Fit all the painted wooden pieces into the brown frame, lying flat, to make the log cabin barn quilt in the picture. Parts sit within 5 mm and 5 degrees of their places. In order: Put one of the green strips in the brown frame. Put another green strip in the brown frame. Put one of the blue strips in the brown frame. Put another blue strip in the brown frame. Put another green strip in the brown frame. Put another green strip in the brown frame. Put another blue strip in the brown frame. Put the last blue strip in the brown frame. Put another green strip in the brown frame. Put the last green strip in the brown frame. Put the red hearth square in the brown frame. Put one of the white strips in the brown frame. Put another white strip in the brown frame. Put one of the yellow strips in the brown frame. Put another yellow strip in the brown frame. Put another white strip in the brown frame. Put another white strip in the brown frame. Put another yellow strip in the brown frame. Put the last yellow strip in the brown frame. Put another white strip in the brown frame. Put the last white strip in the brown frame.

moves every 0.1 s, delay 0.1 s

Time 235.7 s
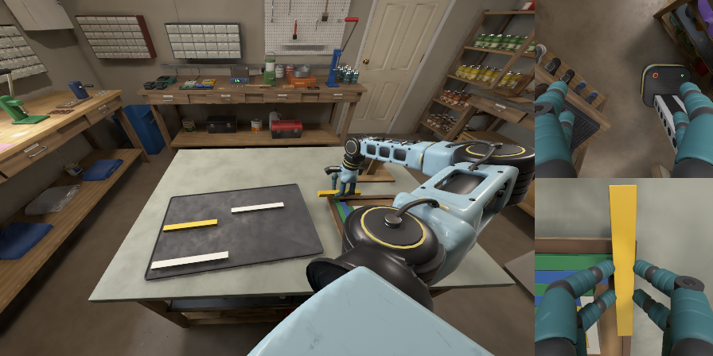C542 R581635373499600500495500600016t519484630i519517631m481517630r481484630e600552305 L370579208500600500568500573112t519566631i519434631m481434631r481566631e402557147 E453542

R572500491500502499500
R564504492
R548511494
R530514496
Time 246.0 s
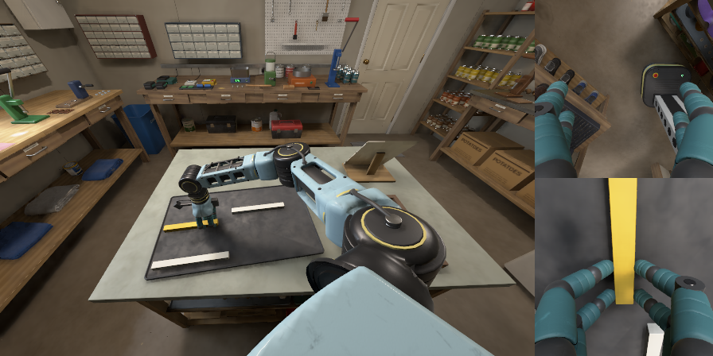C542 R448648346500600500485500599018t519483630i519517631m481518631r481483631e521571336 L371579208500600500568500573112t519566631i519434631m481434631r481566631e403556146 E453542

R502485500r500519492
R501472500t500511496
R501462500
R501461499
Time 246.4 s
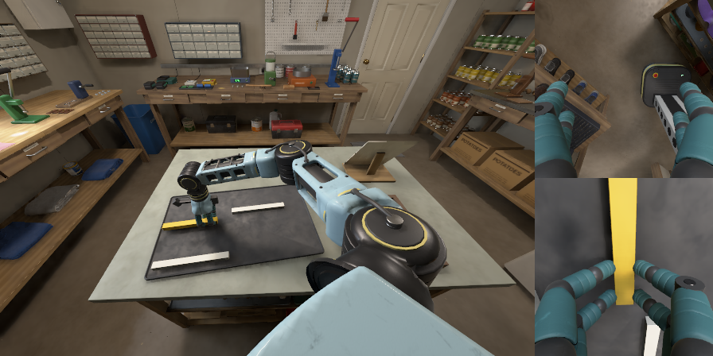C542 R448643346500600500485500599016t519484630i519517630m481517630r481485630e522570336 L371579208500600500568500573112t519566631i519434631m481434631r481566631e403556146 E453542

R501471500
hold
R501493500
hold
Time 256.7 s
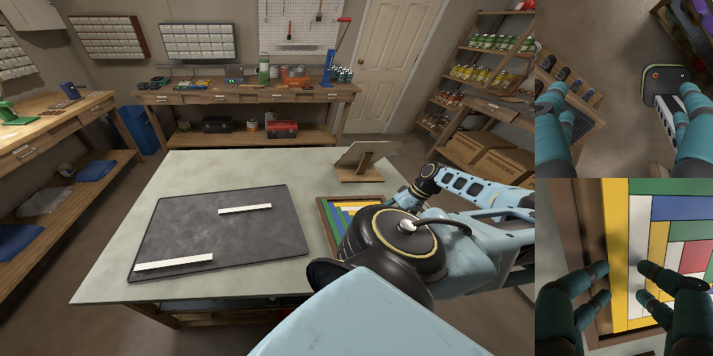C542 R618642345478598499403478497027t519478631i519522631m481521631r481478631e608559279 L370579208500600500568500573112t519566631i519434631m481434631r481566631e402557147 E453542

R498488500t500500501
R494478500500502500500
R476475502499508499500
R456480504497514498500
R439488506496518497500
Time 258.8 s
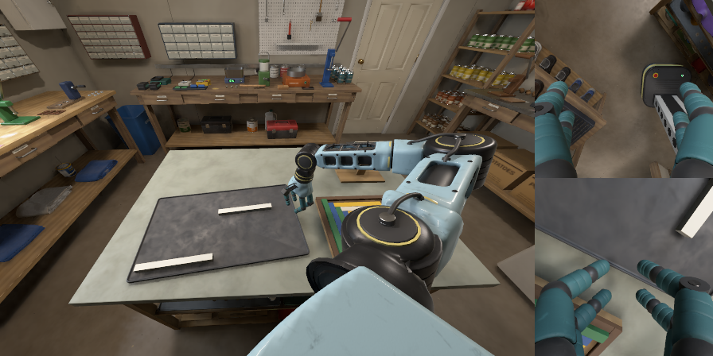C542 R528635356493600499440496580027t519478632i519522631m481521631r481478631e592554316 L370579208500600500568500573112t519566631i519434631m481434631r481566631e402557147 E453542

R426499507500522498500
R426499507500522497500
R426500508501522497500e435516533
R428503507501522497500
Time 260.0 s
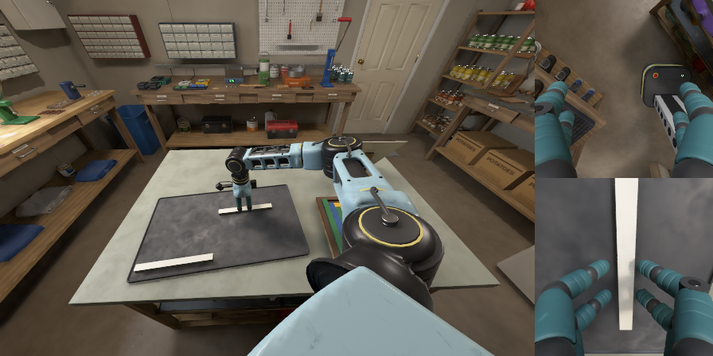C542 R481642362501600500484500599027t519478632i519522631m481521631r481478631e551568338 L371579208500600500568500573112t519566631i519434631m481434631r481566631e403556146 E453542

hold
hold
hold
R502499500
hold
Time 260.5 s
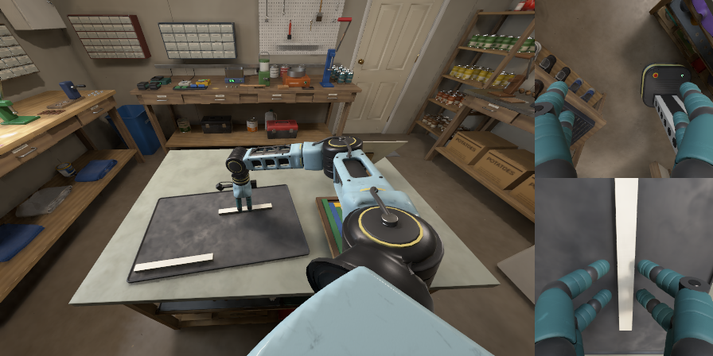C542 R481642362500600500484500599027t519478632i519522631m481521631r481478631e551568338 L371579208500600500568500573112t519566631i519434631m481434631r481566631e403556146 E453542

hold
hold
R502506500500501500500
R502512501
R502517501
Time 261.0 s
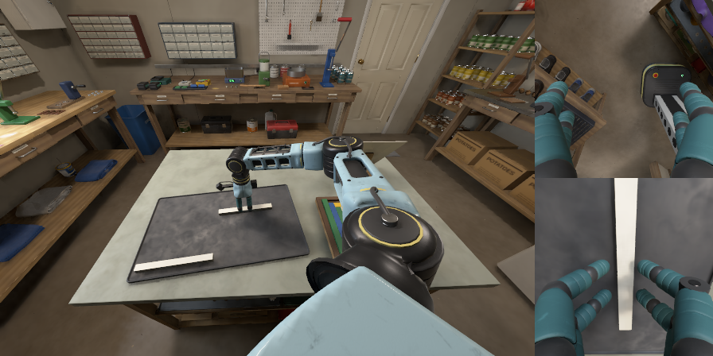C542 R481642362500600500484500599027t519478632i519522631m481521631r481478631e551568338 L371579208500600500568500573112t519566631i519434631m481434631r481566631e403556146 E453542

R501517501
R501512500
R501506500500500501500
hold
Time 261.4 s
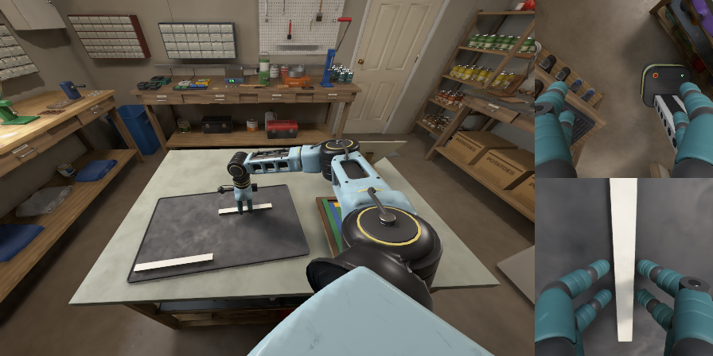C542 R481647362500600500485500599027t519478632i519522631m481521631r481478631e550570338 L371579208500600500568500573112t519566631i519434631m481434631r481566631e403556146 E453542

hold
hold
Rt500506499i500496500m500496500r500504500
hold
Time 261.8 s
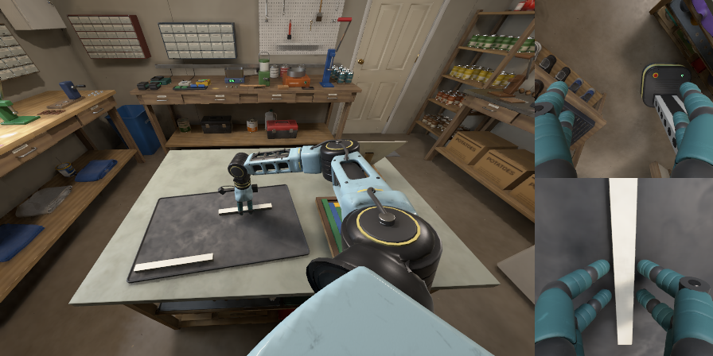C542 R481648362500600500485500599027t519478632i519522631m481521631r481478631e550570338 L371579208500600500568500573112t519566631i519434631m481434631r481566631e403556146 E453542

Rt500506499i500496500r500504500
Rt500504500i500496500m500496500r500504500
Rt500499500i500501500m500501500r500504500
Rt500504499i500493498m500494498r500506498
Rt500509496i500486494m500486495r500512495
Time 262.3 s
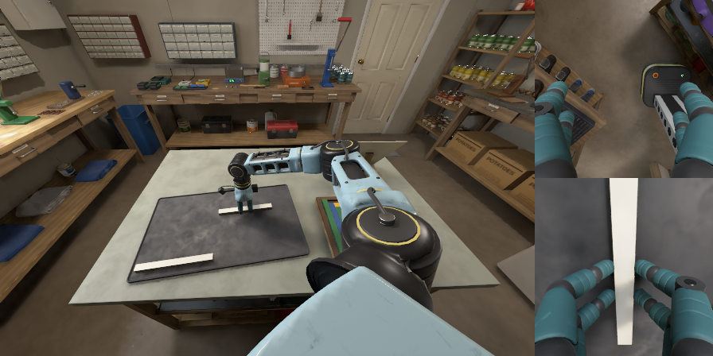C542 R481648362500600500485500599020t519482631i519519631m481519631r481483631e550570338 L371579208500600500568500573112t519566631i519434631m481434631r481566631e403556146 E453542

Rt500513495i500480492m500480492r500517492
R501497499m500482493
R501486499r500516493
R503472500
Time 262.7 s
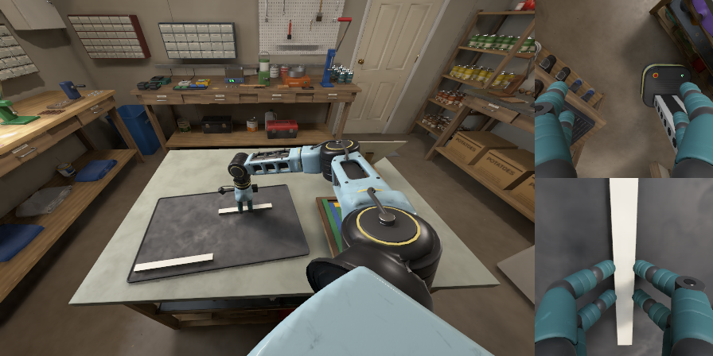C542 R481648362500600500485500599016t519484630i519517630m481517630r481484630e550570338 L371579208500600500568500573112t519566631i519434631m481434631r481566631e403556146 E453542

R513463501500501500500
R527461502
R546471503
R560483504500502500500
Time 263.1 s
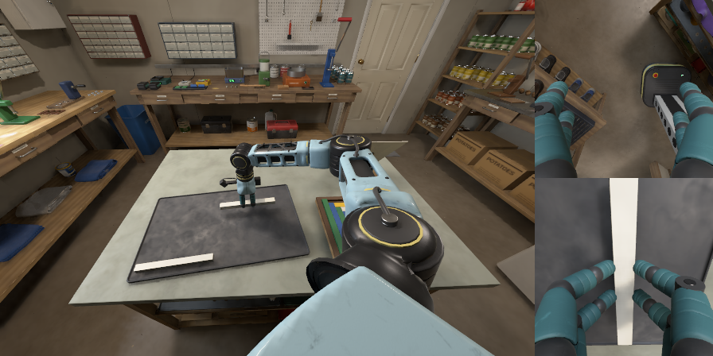C542 R486637363500600500486500599016t519484630i519517630m481517630r481484630e555567338 L371579208500600500568500573112t519566631i519434631m481434631r481566631e403556146 E453542

R570493505
R574498505499502499500
R576499505499502499500
R576500505499503499500
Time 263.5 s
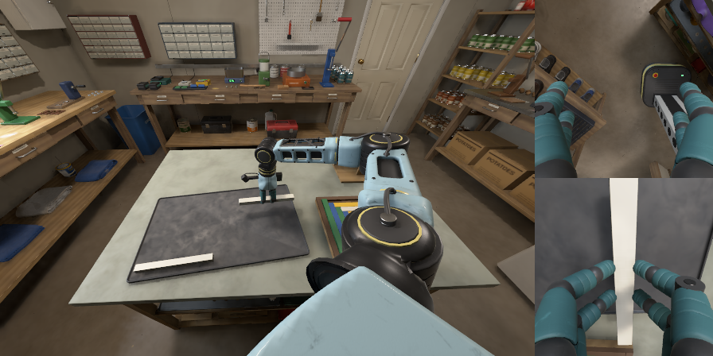C542 R506635364499600500487499599016t519484630i519517630m481517630r481484630e571562332 L371579208500600500568500573112t519566631i519434631m481434631r481566631e403556146 E453542

R575499505
R575499504
R575499505500502500500e536486467
R575500504500503500500e532488466
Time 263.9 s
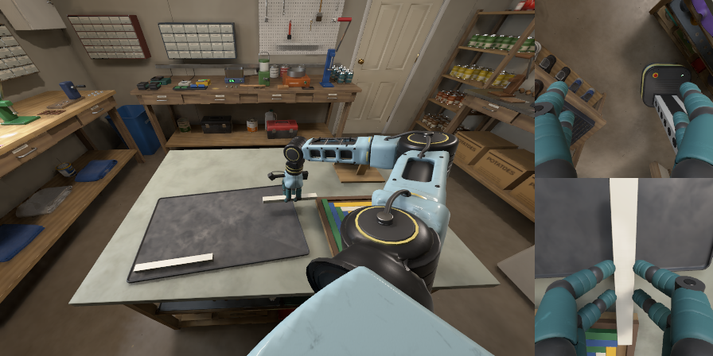C542 R529635366499600500490500599016t519484630i519517630m481517630r481484630e586557323 L370579208500600500568500573112t519566631i519434631m481434631r481566631e402556146 E453542

R575500505e528490467
R575500504500503499500
R575499505
R575499504500502499500
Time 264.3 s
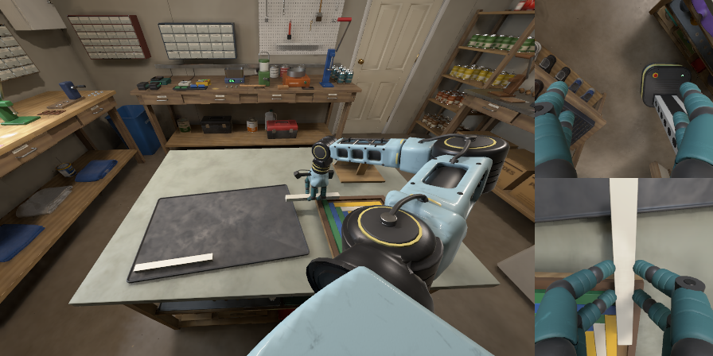C542 R552635368499600500493500600016t519484630i519517630m481517630r481484630e595553312 L370579208500600500568500573112t519566631i519434631m481434631r481566631e402557147 E453542

R575499505500502499500
R575500505500502500500
R575500505500503500500
R572501504e507502487
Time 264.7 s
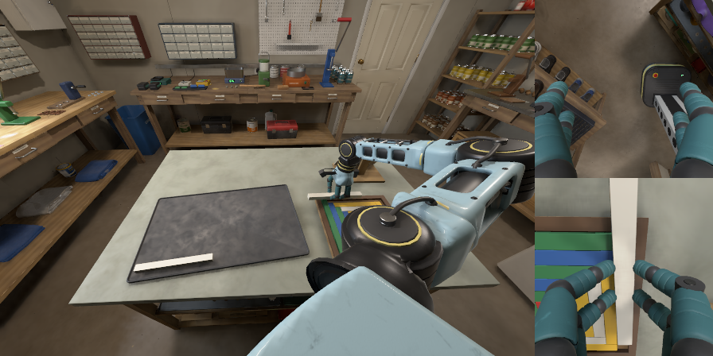C542 R576635370499600500495500600016t519484630i519517630m481517630r481484630e600550304 L370579208500600500568500573112t519566631i519434631m481434631r481566631e402557147 E453542

R559506503
R542513502500501499500
R524512501
R511508500
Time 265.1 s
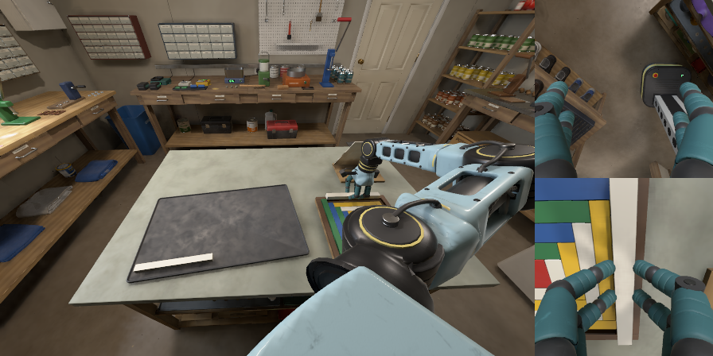C542 R593637371499600499497501600016t519484630i519517630m481517630r481484630e601551302 L370579208500600500568500573112t519566631i519434631m481434631r481566631e402557147 E453542

hold
hold
hold
hold
hold
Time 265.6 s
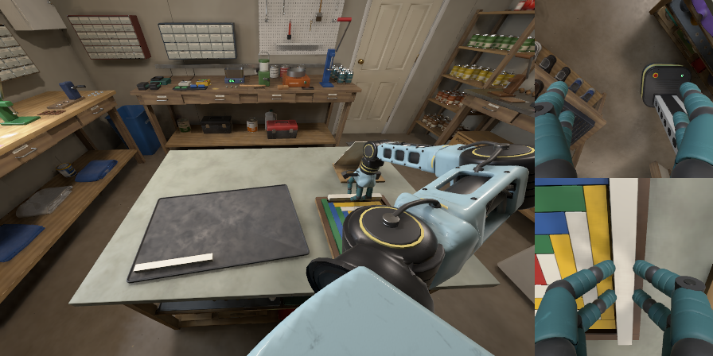C542 R595639371500600499497501600016t519484630i519517630m481517630r481484630e601551302 L370579208500600500568500573112t519566631i519434631m481434631r481566631e402557147 E453542

hold
R499499498
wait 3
R500503500501500500500
R500507501
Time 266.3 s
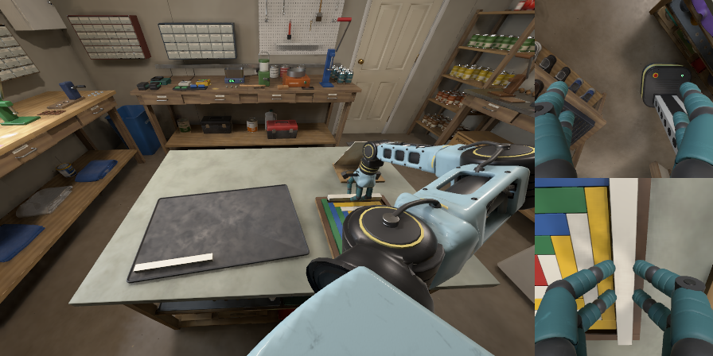C542 R595639371500600500497500600016t519484630i519517630m481517630r481484630e601551302 L370579208500600500568500573112t519566631i519434631m481434631r481566631e402557147 E453542

R500509501
R500507500
R498504498
R496502496
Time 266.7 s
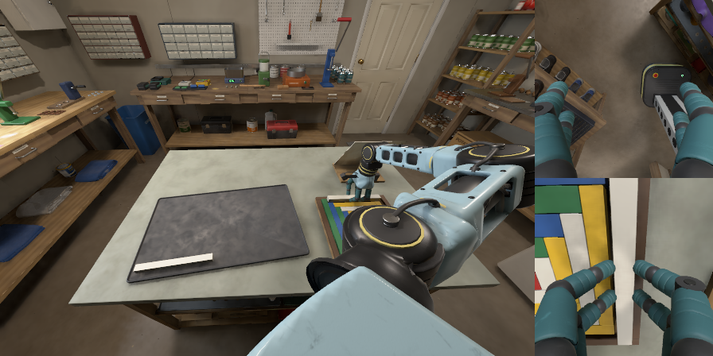C542 R595641371500600500497500600016t519484630i519517630m481517630r481484630e600552303 L370579208500600500568500573112t519566631i519434631m481434631r481566631e402557147 E453542

R497500494
R499500493
R500500493
R500500495499500500500
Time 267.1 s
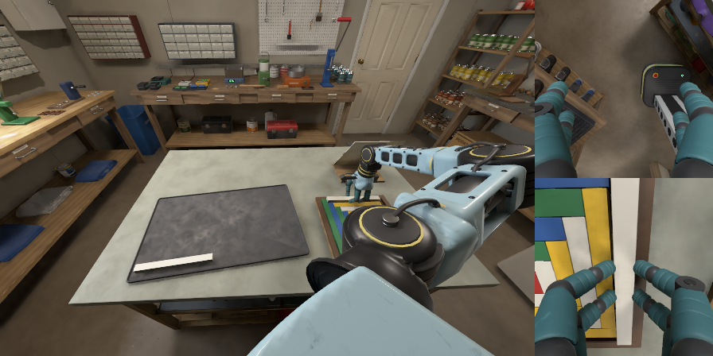C542 R594642370500600500497500600016t519485630i519517630m481517630r481484630e601552302 L370579208500600500568500573112t519566631i519434631m481434631r481566631e402557147 E453542

R500501498495500500500m500482492r500515494
R500502500489500500500
R500503502485500500500
R500503503484500499500
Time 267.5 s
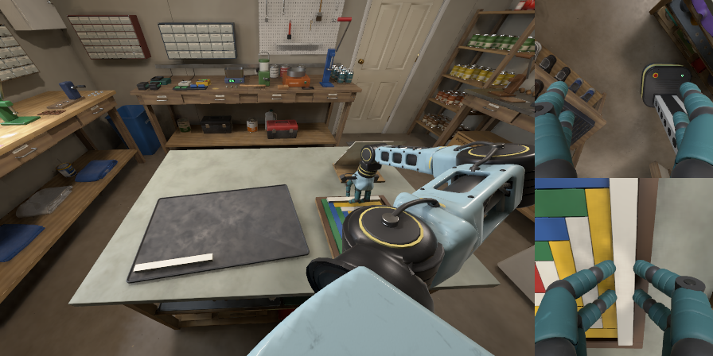C542 R594642370500600497497503600016t519485630i519517630m481517630r481485630e600552304 L370579208500600500568500573112t519566631i519434631m481434631r481566631e402557147 E453542

R499503502488500499500
hold
R500501499497500500500
hold
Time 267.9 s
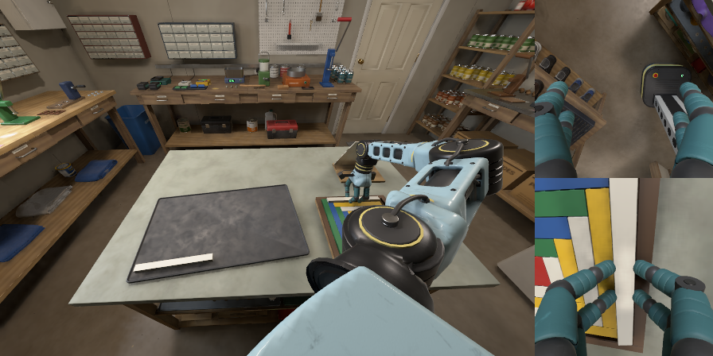C542 R594643371500598482497518598016t519485630i519517630m481517630r481484630e595555311 L370579208500600500568500573112t519566631i519434631m481434631r481566631e402557146 E453542

hold
hold
R500499499
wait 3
Rt500509497i500484494m500484494r500512496
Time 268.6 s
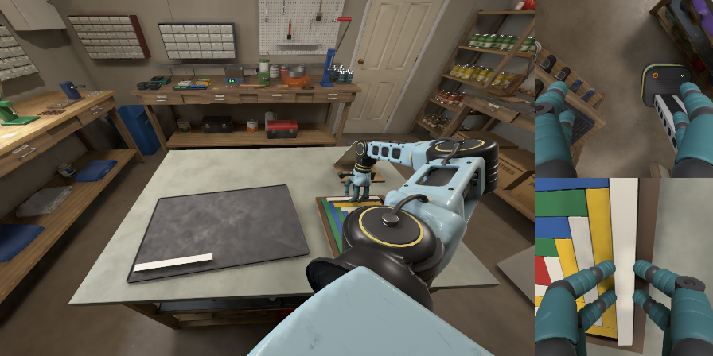C542 R594643371500598481497519598016t519484630i519517630m481517630r481484630e595555312 L370579208500600500568500573112t519566631i519434631m481434631r481566631e402557146 E453542

Rt500504499i500493498m500493498r500505499
Rt500499500i500501500m500501500r500499500
Rt500497500i500503500m500503500r500497500
Ri500503500m500503500
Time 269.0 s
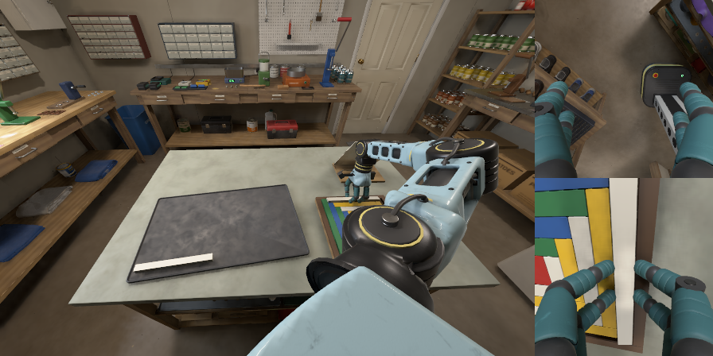C542 R594643371500598481497519598019t519483631i519518631m481518631r481483631e595555312 L370579208500600500568500573112t519566631i519434631m481434631r481566631e402557147 E453542

Rt500498500
Rt500498500r500498500
Rt500498500i500501500m500501500r500498500
Rt500498500i500501500r500498500
R498489498500499500500i500501500m500501500r500498500
R493477496500496501500
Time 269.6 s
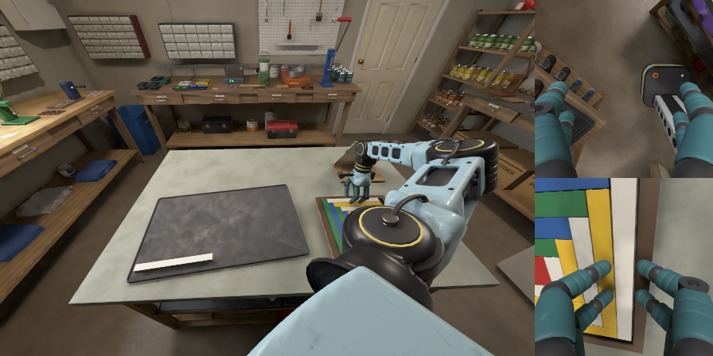C542 R594643371500598481497519598025t519479631i519521631m481521631r481480630e595555312 L370579208500600500568500573112t519566631i519434631m481434631r481566631e402557147 E453542

R478474490501488502500i500501500
R459478482501477504500t500499500
R444487477502469506500
R435493474502464507500
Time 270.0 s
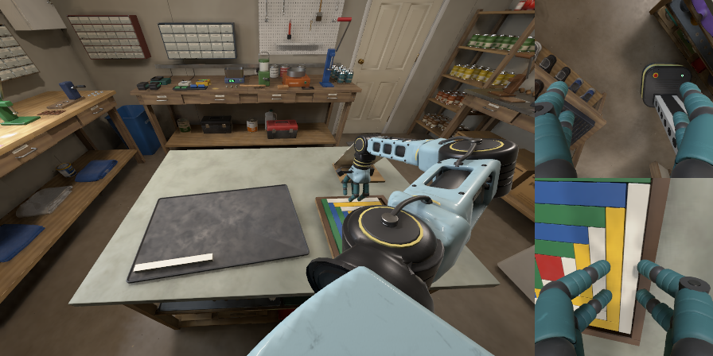C542 R588636369501598482486518597027t519479631i519522631m481521631r481478631e597553308 L370579208500600500568500573112t519566631i519434631m481434631r481566631e402557147 E453542

R431497473502461507500
R429499471501460507500
R429500471501460507500e497505506
R429500471501460507500
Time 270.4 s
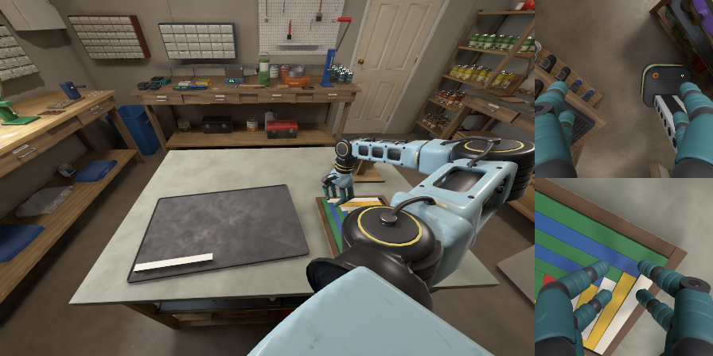C542 R568635361501599485449513585027t519478631i519522631m481522631r481478631e599551306 L370579208500600500568500573112t519566631i519434631m481434631r481566631e402557147 E453542

R429500472501460507500
R430499471502460506500
R430499471502461506500
R430499471502461506500
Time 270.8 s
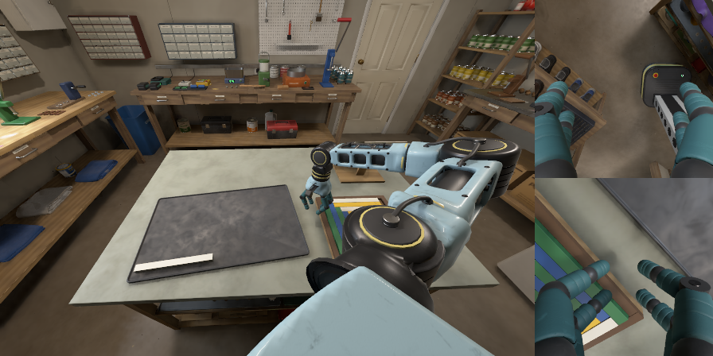C542 R546635353501599487417508555028t519478631i519522631m481522631r481478631e596553310 L370580208500600500568500573112t519566631i519434631m481434631r481566631e402557147 E453542

R430500472501461506500
R430500472501460505500
R430500472502460505500
R430499472502460505500
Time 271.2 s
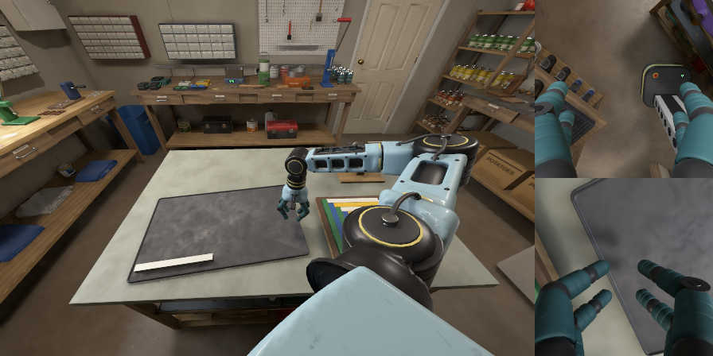C542 R524635344501599489401503516028t519478631i519522631m481522631r481478631e589556319 L370580208500600500568500573112t519566631i519434631m481434631r481566631e402557147 E453542

R430499472502461505500
R430499472502461504500
R430499472502461504500
R430499472502460504500e437515526
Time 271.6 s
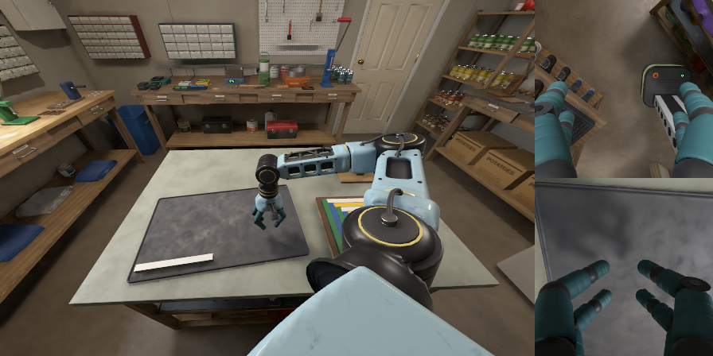C542 R502635336501600492404499473028t519478631i519522631m481522631r481478631e575561330 L370580208500600500568500573112t519566631i519434631m481434631r481566631e403556146 E453542

R430499472502460504500e432510522
R431499472502460504500e429510516
R431499472503461503500e429508511
R431499472503461503500
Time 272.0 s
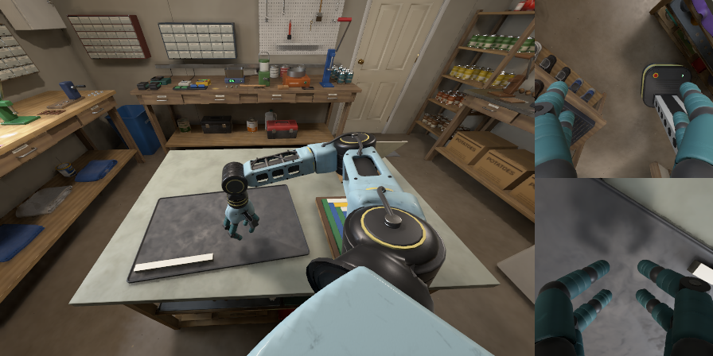C542 R480635328501600494424497435028t519478631i519522631m481522631r481478631e554565338 L371579208500600500568500573112t519566631i519434631m481434631r481566631e403556146 E453542

R431499472503461503500
R431499472502460502500
R431499473502460502500
R431500473502460502500
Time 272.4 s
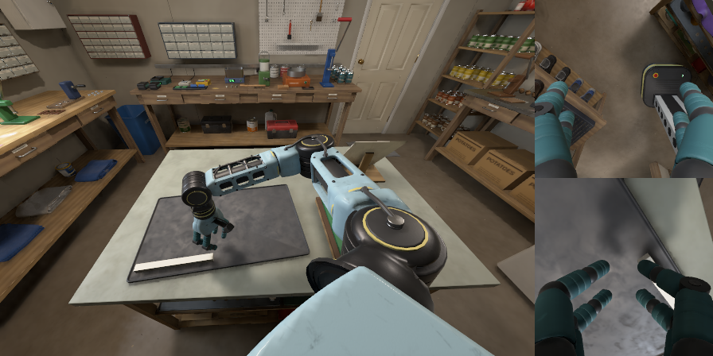C542 R458634319501600497458497409028t519478631i519522631m481522631r481478631e531567339 L371579208500600500568500573112t519566631i519434631m481434631r481566631e403556146 E453542

R432502473503461502500
R435505474503463502500e435501469
R451514480502472502500
R470523488501482502500
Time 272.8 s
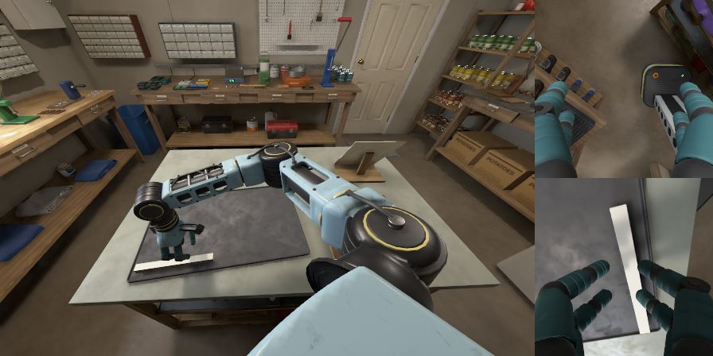C542 R436635311501600499499499400028t519478631i519522631m481522631r481478631e509569331 L371579208500600500568500573112t519566631i519434631m481434631r481566631e403556146 E453542

R487522496
R497515500
hold
hold
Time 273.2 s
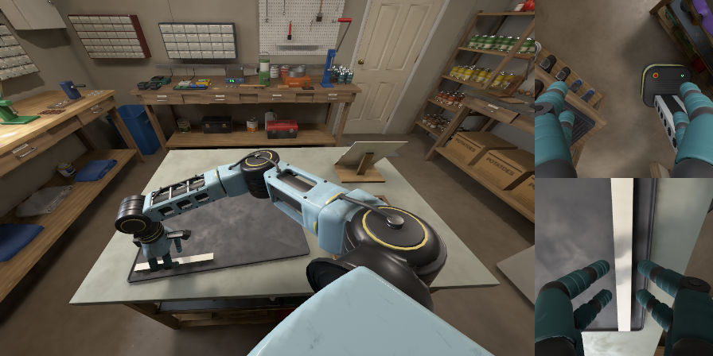C542 R429641308500600500515500401028t519478631i519522631m481522631r481478631e502571326 L371579208500600500568500573112t519566631i519434631m481434631r481566631e403556147 E453542

hold
hold
hold
hold
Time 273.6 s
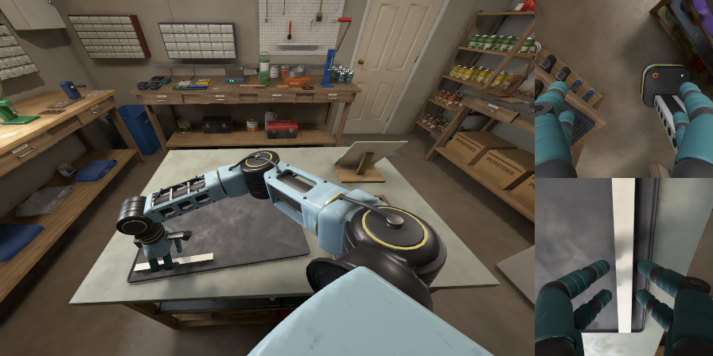C542 R428642308500600500515500401028t519478631i519522631m481522631r481478631e502571326 L371579208500600500568500573112t519566631i519434631m481434631r481566631e403556146 E453542

R502500500
R503500501
hold
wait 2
R502506500
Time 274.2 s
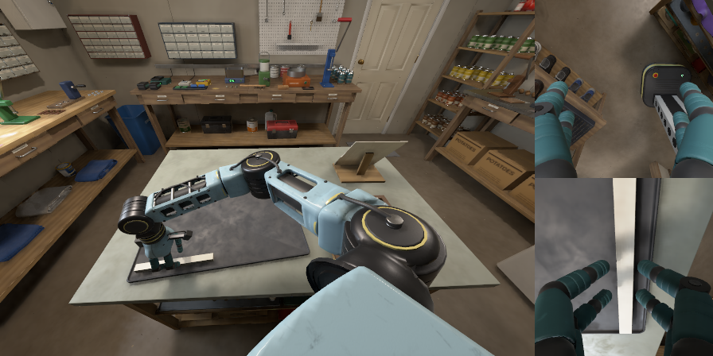C542 R429642309500600500515500401028t519478631i519522631m481522631r481478631e502572327 L371579208500600500568500573112t519566631i519434631m481434631r481566631e403556146 E453542

R502512500500500499500
R502517499
R502517499
R502512499
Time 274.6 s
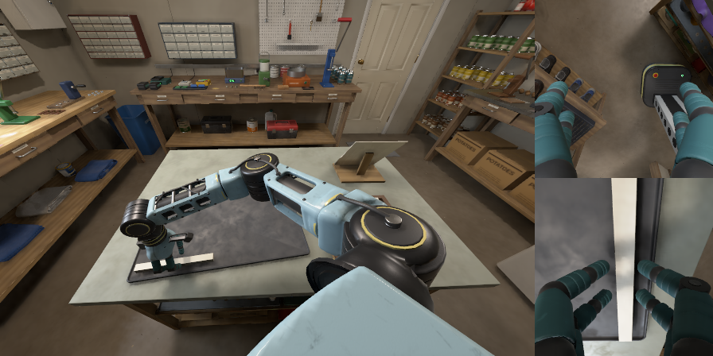C542 R429646308500600500515500401028t519478631i519522631m481522631r481478631e502573326 L371579208500600500568500573112t519566631i519434631m481434631r481566631e403556146 E453542

hold
hold
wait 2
Rt500504500i500496500m500496500r500504500
hold
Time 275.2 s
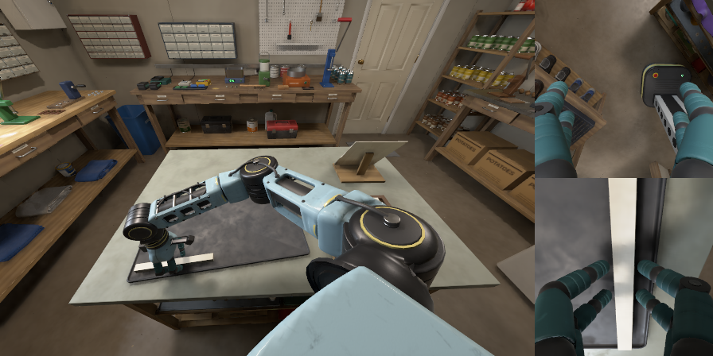C542 R429648308501600500515500401028t519478631i519522631m481522631r481478631e502574325 L371579208500600500568500573112t519566631i519434631m481434631r481566631e403556146 E453542

Ri500496500
Rt500504500i500496500m500496500r500504500
Ri500496500m500496500
Rt500501499i500497499m500497499
Rt500505498i500490496m500490496r500509497
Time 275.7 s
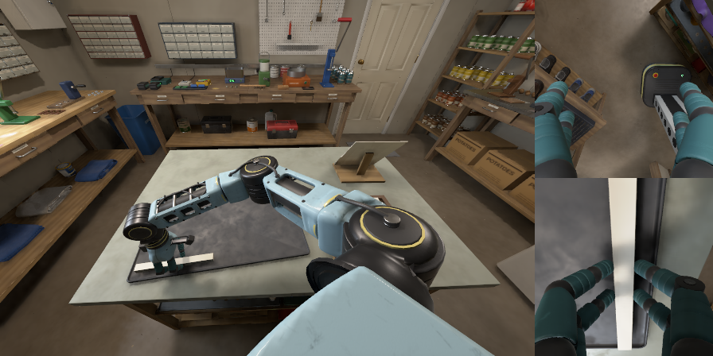C542 R429648308501600500515500401019t519483631i519518631m481518631r481482631e502574325 L371579208500600500568500573112t519566631i519434631m481434631r481566631e403556146 E453542

Rt500510496i500483493m500483493r500516493
R501492500t500512496i500482493m500482493r500518492
R501479500t500511496i500483493
R501466500
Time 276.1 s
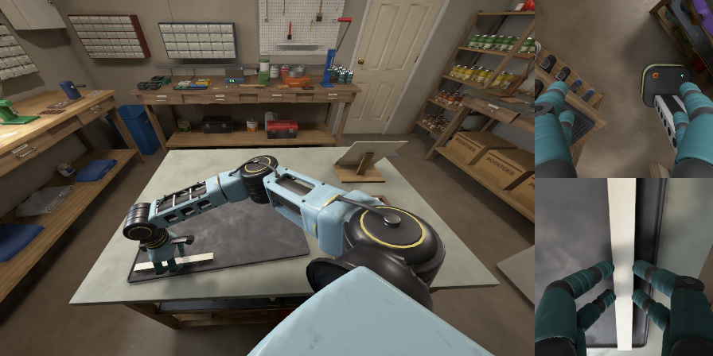C542 R429647308501600500515500401016t519483630i519516630m481516630r481484630e502574325 L371579208500600500568500573112t519566631i519434631m481434631r481566631e403556146 E453542

R501460500
R501465500m500483493
R502477500
hold
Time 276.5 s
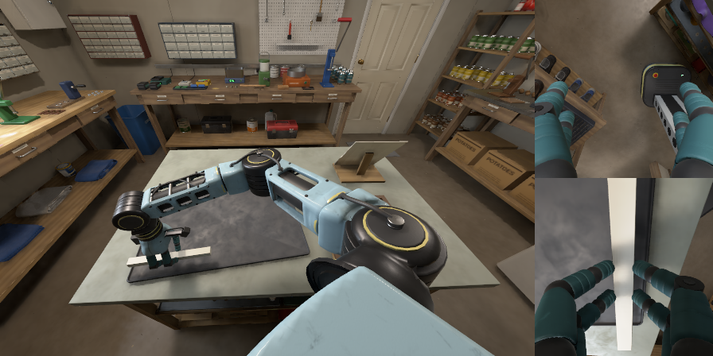C542 R429636308500600500515500401016t519483630i519516630m481516630r481484630e502570327 L371579208500600500568500573112t519566631i519434631m481434631r481566631e403556146 E453542

hold
hold
hold
B500499499
B496494495
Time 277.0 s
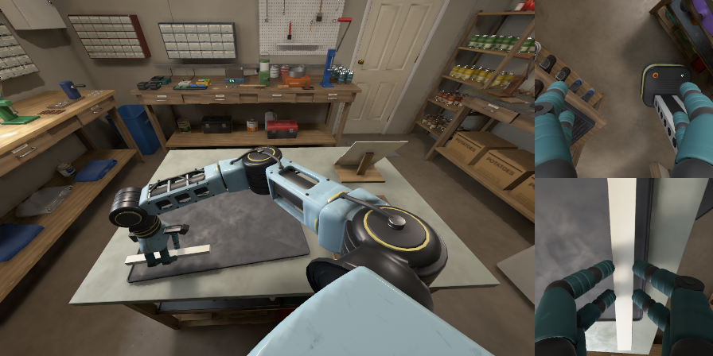C542 R429634308500600500515500401016t519483630i519516630m481516630r481484630e503569328 L371579208500600500568500573112t519566631i519434631m481434631r481566631e403556146 E453542

B489485488
B480474479
R506498501 B472465471
B466457464
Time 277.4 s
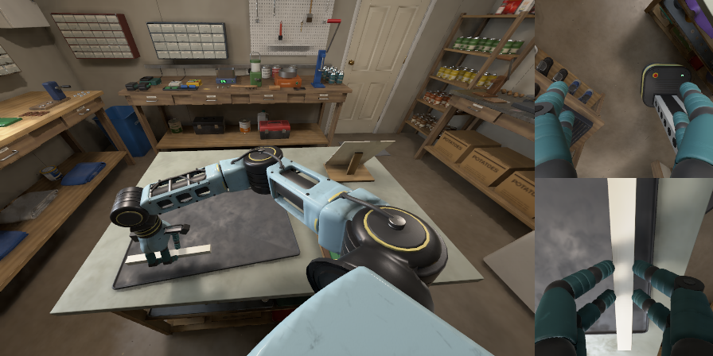C542 R431635309501600500515500401016t519483630i519516630m481516630r481484630e502569328 L372580208501600500568499573112t519566631i519434631m481434631r481566631e404556145 E453542

B462451460
B459449457
B459449457
B461451459
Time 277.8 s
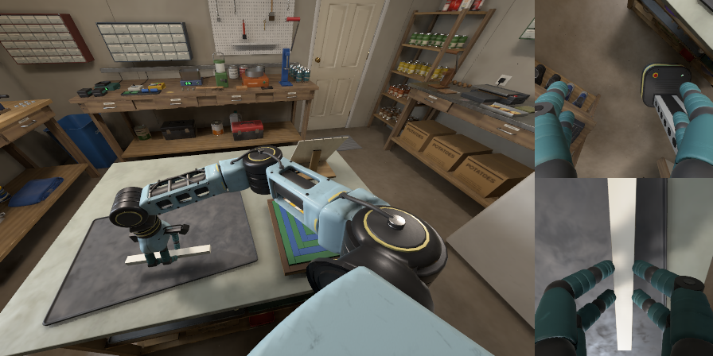C542 R429634308500600500515500401016t519483630i519516630m481516630r481484630e498569326 L371579208500600500568500573112t519566631i519434631m481434631r481566631e401556143 E453542

B466456463
B471464469
B479473477
B487483486
